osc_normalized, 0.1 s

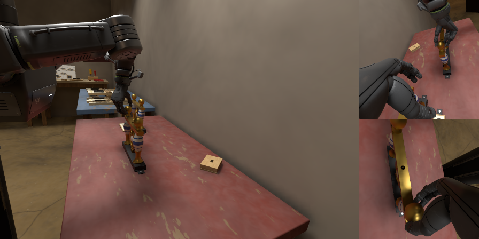R 385 172 194, 35 39 -85, -57 -63 -52, 33, tips 13 12 105, 20 58 106, 5 58 105, -8 34 56, -18 33 50. L 370 424 277, -22 -19 -96, -64 77 0, 58, tips 12 -4 104, 20 -74 105, 5 -74 105, -8 -34 56, -18 -33 50. Camera 336 -674 386, 33 91 -27, 94 -32 7

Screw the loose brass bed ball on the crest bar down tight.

[-0.004, 0.004, 0.000, -0.001, 0.002, -0.302, 0.58, 0.003, 0.040, -0.006, -0.001, -0.017, -0.008, 0.000, 0.000, 0.000, 0.000, 0.000, -0.013, 0.000, 0.000, 0.000, 0.000, 0.000, 0.000, 0.000, 0.000, 0.000, -0.45, 0.000, 0.000, 0.000, 0.000, 0.000, 0.000, 0.000, 0.000, 0.000, 0.000, 0.000, 0.000, 0.000, 0.000, 0.000]
